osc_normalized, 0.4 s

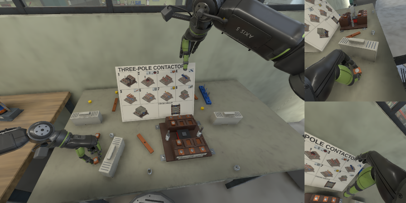R 580 -80 325, 0 0 -100, 100 0 0, 96, tips 15 -12 123, 21 106 124, 4 106 125, -13 107 122, -28 104 102. L 259 269 18, -34 -26 -90, -59 81 0, 5, tips 15 -32 124, 16 -60 126, 7 -44 69, -10 -40 61, -21 -40 55. Base. Camera 104 10 537, 72 7 -70, 9 -100 0

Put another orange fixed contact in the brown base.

[0.000, 0.000, 0.000, 0.000, 0.000, 0.000, -1.00, 0.000, 0.000, 0.000, 0.000, 0.000, 0.000, 0.000, 0.000, 0.000, 0.000, 0.000, 0.000, 0.000, 0.000, 0.000, 0.000, 0.002, 0.137, 0.000, 0.000, 0.000, 1.00, 0.000, 0.000, 0.000, 0.000, 0.000, 0.000, 0.001, -0.001, -0.020, 0.001, -0.006, -0.019, -0.004, 0.001, -0.014, 0.000, 0.000, 0.000]
